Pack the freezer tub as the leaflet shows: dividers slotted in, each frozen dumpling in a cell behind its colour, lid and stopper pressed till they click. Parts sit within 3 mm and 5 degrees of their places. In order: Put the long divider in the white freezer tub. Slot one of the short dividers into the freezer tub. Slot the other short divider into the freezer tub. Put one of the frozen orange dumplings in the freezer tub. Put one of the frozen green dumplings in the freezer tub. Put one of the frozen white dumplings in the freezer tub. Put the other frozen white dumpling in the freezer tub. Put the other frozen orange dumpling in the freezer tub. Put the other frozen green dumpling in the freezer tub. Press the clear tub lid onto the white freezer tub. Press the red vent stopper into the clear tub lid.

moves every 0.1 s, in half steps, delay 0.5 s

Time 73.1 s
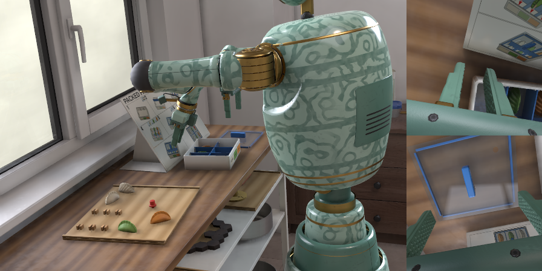C518 R517658799500600500461500408110e589599788 L458660723465593513534499594026e452584652

L415506413501508504500
L434522434501506504500
L461532460
L482532482
L496522495
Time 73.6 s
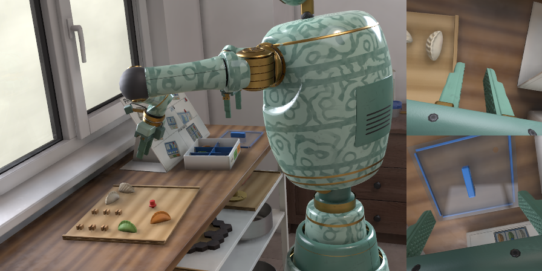C518 R517658799500600500461500408110e589599788 L433660696463591517542500591026e452582619

hold
L501502498
hold
L500500500
hold
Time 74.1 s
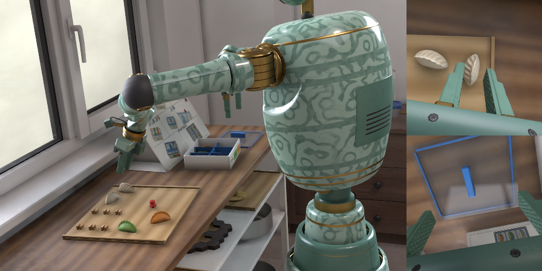C518 R517658799500600500461500408110e589599788 L423666686462591519544500590026e454585611

hold
hold
L502498499
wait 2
L500500500500500500516
L501512502
L499528502500498500500
L499544502500496500500
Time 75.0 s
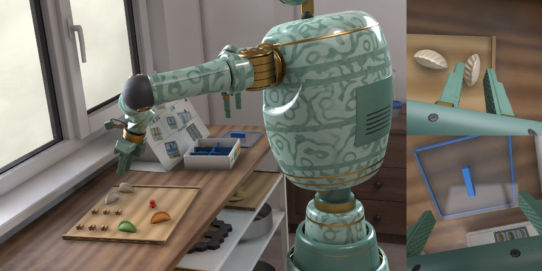C518 R517658799500600500461500408110e588599788 L423667686462591519544500590026e454585611

L499552502500496500500
L499546502
L500536500e497510518
L502518499
hold
hold
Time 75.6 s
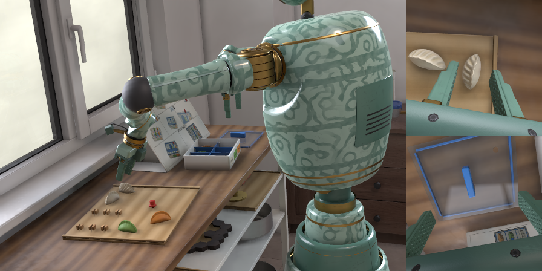C518 R517658799500600500461500408110e588599788 L422674687462591518543500590042e453589615

L500500500500500500476
hold
hold
hold
L500494500
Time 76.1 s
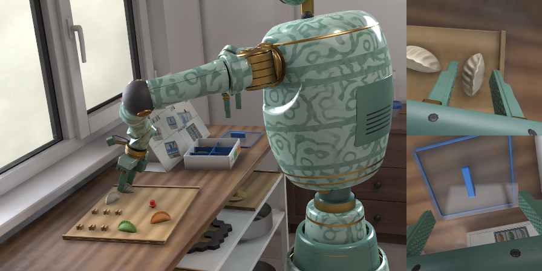C518 R517658799500600500461500408110e588599788 L422680687462591518542500591042e453590617

L502480499
L502458499
L502434501
L516424512500498500500
L535428527
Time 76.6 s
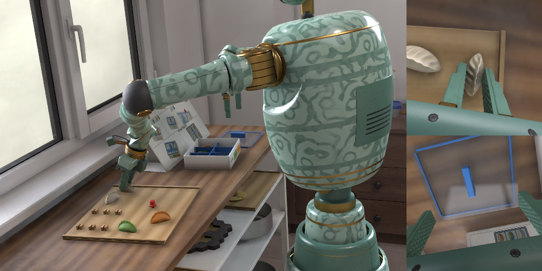C518 R517658799500600500461500408110e588599788 L422680687462591518542500591021e453590617

L563446550500496500500
L589474573500492500500e483488574
L604492588498490501500e481492610
L608496589498490501500e488498621
L610496588500490500500e500506625
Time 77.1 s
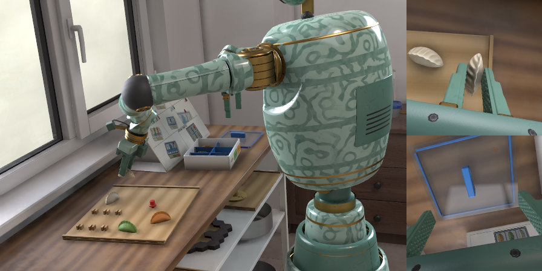C518 R517658799500600500461500408110e588599788 L426664689461591518541500591021e453585614

L610496588499490498500e513508632
L608496589499492498500e523506633
L608498587500492500500e535508629
L596504577502492499500e541510615
L577514560502494499500e543504594
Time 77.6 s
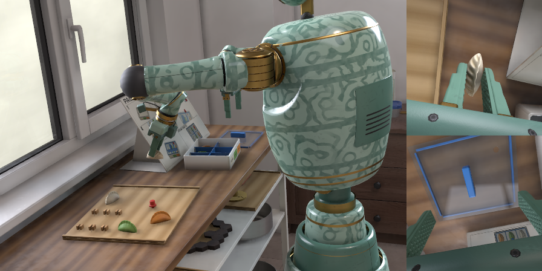C518 R517658799500600500461500408110e588599788 L452661711459590514534501594021e450584640

L549522537e534504563
L522526518
L507522504
L502512499
L500502500500500500500
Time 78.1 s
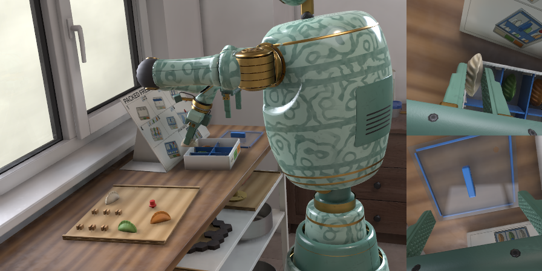C518 R517658799500600500461500408110e589599788 L477662732459590511526500596021e459585672

hold
L499498498
hold
hold
hold
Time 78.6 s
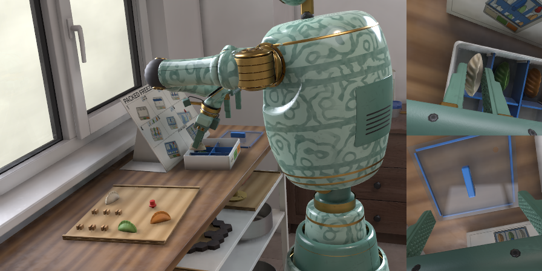C518 R517658799500600500461500408110e588599788 L480666735459590511526500597021e462587676

L500508500
L500520500
L499534498
L499542498
L500544500
L502542499
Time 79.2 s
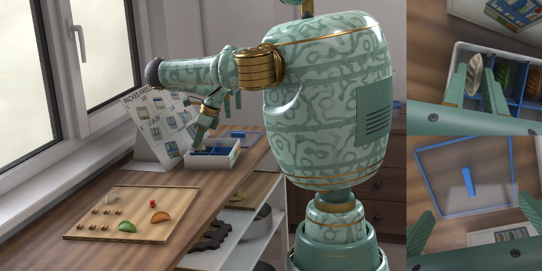C518 R517658799500600500461500408110e588599788 L480666735459590511526500597021e462588676

L502536499e506518505
L502526499e506508507
L500512500e503502503
hold
L501504498499500498500
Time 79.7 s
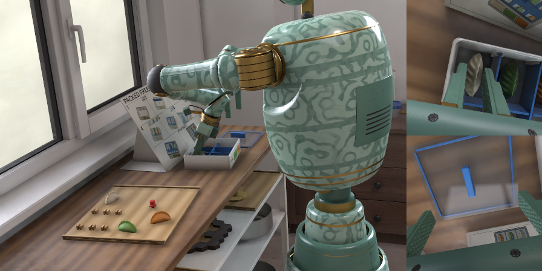C518 R517658799500600500461500408110e588599788 L480676735459591511526501597021e463595677

hold
hold
L500500500500500500500
hold
hold
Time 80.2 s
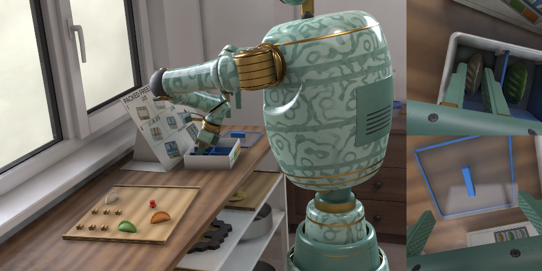C518 R517658799500600500461500408110e588599788 L480681735459590511526500597020e464596678

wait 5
L500498500500500500505
hold
hold
L501492498
L501482498
L501460498
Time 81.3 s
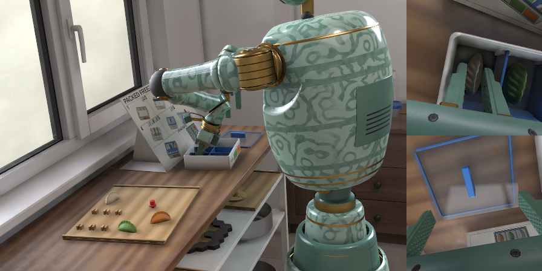C518 R517658799500600500461500408110e589599788 L480681735459591511526500597024e464596678

L499436498498502501500
L490424488496510499500
L476424476491520497500
L455444455482536497500
L433470437475554495500
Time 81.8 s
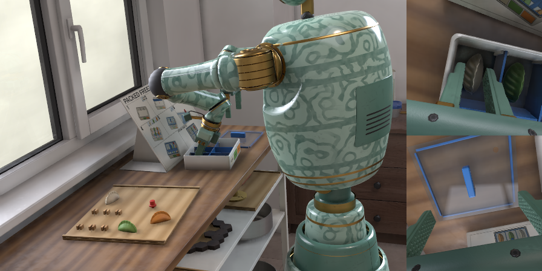C518 R517658799500600500461500408110e589599788 L480677735459591511526500597025e463593677

L415490419472568496500
L404496410473576500500
L399498407476582503500e479466381
L396496406478584509500e488470378
L396496406480586510500e498500369
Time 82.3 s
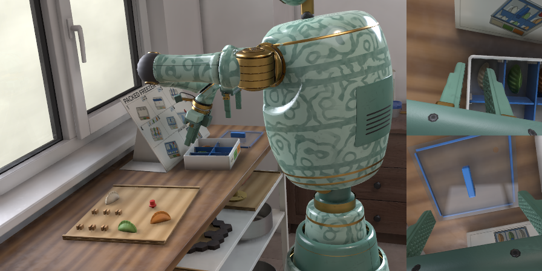C518 R517658799500600500461500408110e588599788 L471661726464593510550510586025e455580664

L398496405477584507500e507528364
L400498405475584501500e515526385
L404500404471584494500
L411498414471578486500
L421496419471572480500e505508482
